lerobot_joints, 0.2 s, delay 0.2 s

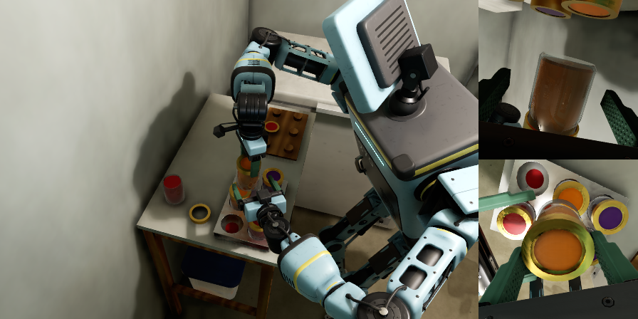R joints 132 25 -92 99 106 -93 -111, 469 -77 255, 1 0 -100, 10 -100 0, 70. L joints 110 38 -104 109 1 14 77, 463 -46 193, 6 -98 -20, 100 6 0, 100. Torso joints 430. Base. Camera 666 602 1054, -16 -65 -74, -97 23 1
{"right_j1.pos": 132.0, "right_j2.pos": 24.8, "right_j3.pos": -92.0, "right_j4.pos": 99.2, "right_j5.pos": 106.3, "right_j6.pos": -92.8, "right_j7.pos": -111.1, "right_grip.pos": 64, "left_j1.pos": 109.7, "left_j2.pos": 37.8, "left_j3.pos": -103.6, "left_j4.pos": 109.4, "left_j5.pos": 1.0, "left_j6.pos": 13.5, "left_j7.pos": 77.2, "left_grip.pos": 91, "t1.pos": 429.6, "forward.pos": 0.0, "left.pos": 0.0, "turn_left.pos": 0.0}

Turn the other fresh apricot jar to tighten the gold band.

{"right_j1.pos": 131.1, "right_j2.pos": 22.5, "right_j3.pos": -90.7, "right_j4.pos": 98.7, "right_j5.pos": 106.0, "right_j6.pos": -93.3, "right_j7.pos": -124.0, "right_grip.pos": 53, "left_j1.pos": 109.2, "left_j2.pos": 34.6, "left_j3.pos": -103.0, "left_j4.pos": 108.1, "left_j5.pos": 1.2, "left_j6.pos": 11.1, "left_j7.pos": 77.3, "left_grip.pos": 91, "t1.pos": 430.0, "forward.pos": 0.0, "left.pos": 0.0, "turn_left.pos": 0.0}
